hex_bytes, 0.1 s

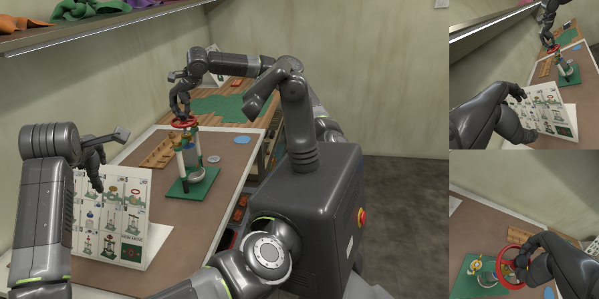R -197 414 1061, 1 100 0, -77 1 64, 25, tips 15 27 124, 23 67 125, 6 66 125, -10 41 57, -22 41 52. L -319 351 581, -8 95 29, 26 30 -92, 66, tips 15 -6 124, 24 -87 125, 7 -88 125, -10 -41 66, -21 -39 60. Base. Camera 736, -5 48 88, 99 10 0

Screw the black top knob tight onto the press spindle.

8057FE800801805A80E498027A881980A81E8028028238148008008008008008008008008008008008004F5800800800800800800800800800800800800800800800800800800
